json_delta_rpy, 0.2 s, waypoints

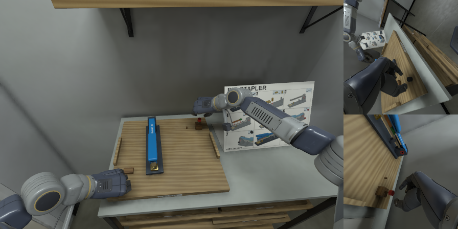R 684 -73 119, 53 -4 -84, 6 100 0, 18, tips 15 24 124, 15 69 125, 6 44 74, -10 40 66, -21 39 60. L 331 209 68, 43 10 -90, -24 97 0, 16, tips 15 -25 124, 15 -68 125, 6 -44 74, -10 -40 66, -22 -39 60. Base. Camera 117 9 611, 75 7 -66, 10 -100 0

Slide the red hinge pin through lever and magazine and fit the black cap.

{"right": {"position": {"x": 0.1, "y": 0.4, "z": 0.0}, "thumb": {"thumb_x": 0.1, "thumb_y": 0.0, "thumb_z": 0.0}, "index": {"index_x": -0.7, "index_y": -0.1, "index_z": -0.1}, "middle": {"middle_x": -0.1, "middle_y": -0.2, "middle_z": -0.4}, "ring": {"ring_x": 0.6, "ring_y": 0.0, "ring_z": -0.4}, "little": {"little_x": 0.4, "little_y": 0.6, "little_z": -0.1}}, "left": {"position": {"x": -0.1, "y": 0.0, "z": 0.1}, "thumb": {"thumb_x": 0.2, "thumb_y": -0.4, "thumb_z": 0.8}, "index": {"index_x": -0.1, "index_y": -0.2, "index_z": 0.0}, "ring": {"ring_x": -0.1, "ring_y": 0.1, "ring_z": 0.0}, "little": {"little_x": 0.3, "little_y": 0.0, "little_z": 0.0}}}
